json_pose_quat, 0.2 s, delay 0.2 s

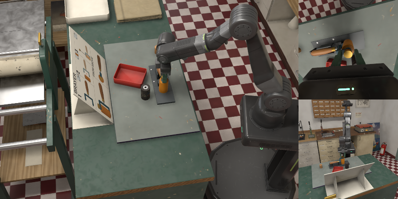R 568 -104 123, 0 0 -100, -15 99 0, 39. Base. Camera 534 1076 1492, 5 -60 -80, -99 -10 1
{"arm": {"position": [0.568, -0.104, 0.123], "rotation": [0.001, 0.075, -0.997, -0.001], "gripper": 0.039}, "base": [0.000, 0.000, 0.000]}

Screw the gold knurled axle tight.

{"arm": {"rotation": [0.002, 0.495, -0.869, -0.001]}}
